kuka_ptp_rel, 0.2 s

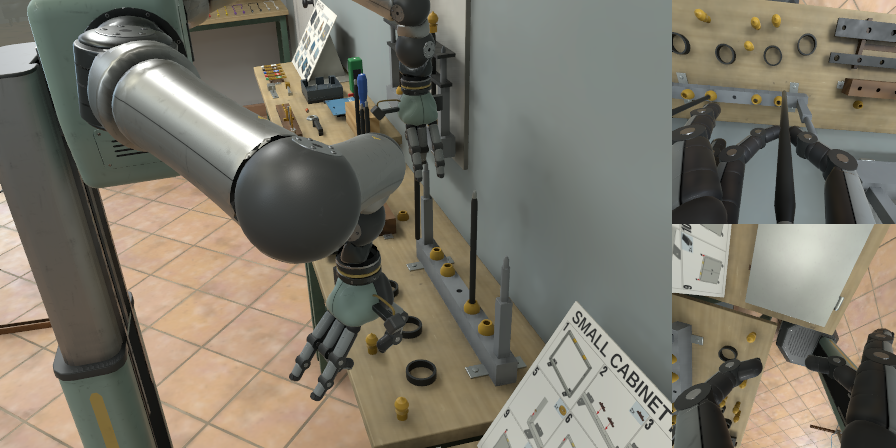R joints 81 69 -108 136 -73 -21 -48, 315 -295 999, 0 0 -100, -93 -37 0, 44, tips 0 -32 129, 23 96 135, 0 30 131, -23 102 129. L joints 102 34 -116 94 -70 8 60, 556 204 1073, 0 0 -100, 0 100 0, 4, tips 0 12 144, 23 -77 145, 0 -10 146, -23 -77 145. Torso joints 911. Base. Camera 178 -1009 1618, 14 87 -48, 98 -20 -8

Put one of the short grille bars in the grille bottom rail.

R: PTP_REL {A1 0.03, A2 -0.12, A3 0.01, A4 0.13, A5 -0.11, A6 -0.06, A7 0.27}
R: GRIP(44.0)
L: PTP_REL {A1 -1.06, A2 -2.79, A3 0.19, A4 -5.67, A5 0.67, A6 1.21, A7 -2.33}
L: GRIP(0.0)
